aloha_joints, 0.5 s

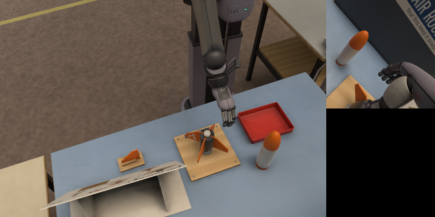R joints 146 11 -1 123 1 14 -14, 486 -168 989, 0 2 -100, 100 7 0, 60, tips 13 3 104, 17 76 106, 3 75 105, -11 76 102. Torso joints 835. Base. Camera 994 -426 1780, -60 6 -80, 21 97 -8
[2.554, 0.191, -0.009, 2.146, 0.009, 0.237, -0.237, 0.75, 0.013, 0.003, 0.104, 0.017, 0.076, 0.106, 0.003, 0.075, 0.105, -0.011, 0.076, 0.102, 0.835, 0.000, 0.000, 0.000]

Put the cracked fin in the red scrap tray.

[2.313, -0.009, -0.186, 2.121, 0.512, 0.400, 0.046, 0.75, 0.013, 0.003, 0.104, 0.017, 0.076, 0.106, 0.003, 0.076, 0.105, -0.011, 0.076, 0.102, 0.835, 0.000, 0.000, -0.001]
